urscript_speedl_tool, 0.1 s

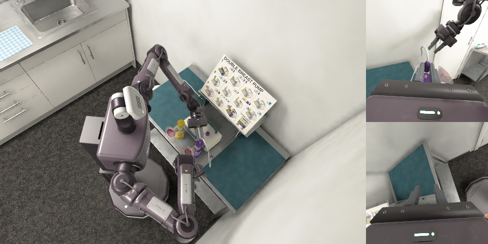R 198 1337 317, 57 82 -3, -77 52 -38, 37. L 194 1305 537, 18 14 -97, -98 0 -18, 13. Base. Camera 1553, 6 90 44, 100 -7 0

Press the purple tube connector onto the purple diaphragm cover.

speedl(in_tool([0.000, 0.000, 0.000, 0.00, 0.00, 0.00]), a=5) # right
rq_move(170) # right
speedl(in_tool([-0.037, -0.005, 0.012, 0.00, 0.04, -0.03]), a=5) # left
rq_move(238) # left
set_base([0.000, 0.000, 0.00])
